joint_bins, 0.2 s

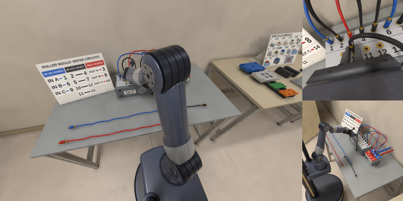R joints -21 33 86 -50 20 62, 654 162 946, 76 1 -65, 1 -100 0, 15. Torso joints 404. Base. Head -11 50. Camera 16 139 1425, 62 -13 -77, -20 -98 0

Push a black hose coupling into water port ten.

128 129 129 123 127 133 0 128 128 128 128 128 128
